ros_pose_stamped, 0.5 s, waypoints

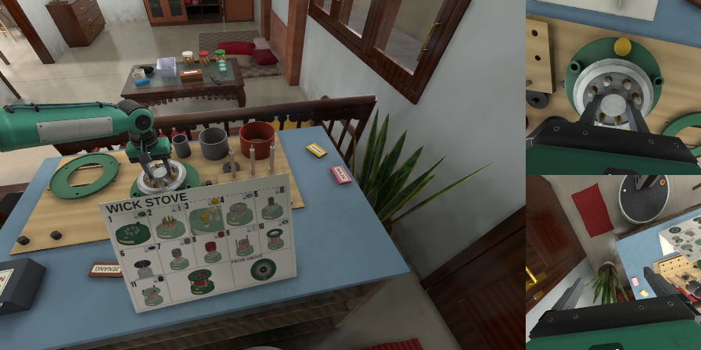R 390 -426 543, 0 0 -100, 0 100 0, 110. L 656 325 127, 1 0 -100, -19 98 0, 48. Base. Head 0 47. Camera 135 0 677, 68 0 -73, 0 -100 0
right_pose: {position: {x: 0.3899, y: -0.4263, z: 0.5431}, orientation: {x: 0.000, y: -1.000, z: 0.000, w: 0.001}}
right_gripper: {position: 0.1100}
left_pose: {position: {x: 0.6558, y: 0.3252, z: 0.1273}, orientation: {x: -0.093, y: 0.996, z: -0.001, w: 0.006}}
left_gripper: {position: 0.0482}
base: {forward: 0.0000, left: 0.0000, turn_left: 0.000}
head: {pan: 0.000, tilt: 0.819}

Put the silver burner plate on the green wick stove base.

right_pose: {position: {x: 0.3895, y: -0.4258, z: 0.5433}, orientation: {x: 0.000, y: -1.000, z: 0.000, w: 0.001}}
left_pose: {position: {x: 0.6556, y: 0.3255, z: 0.1263}, orientation: {x: -0.098, y: 0.995, z: 0.000, w: 0.004}}
left_gripper: {position: 0.0632}
base: {forward: 0.0005, left: -0.0007, turn_left: -0.001}
head: {pan: -0.002, tilt: 0.818}
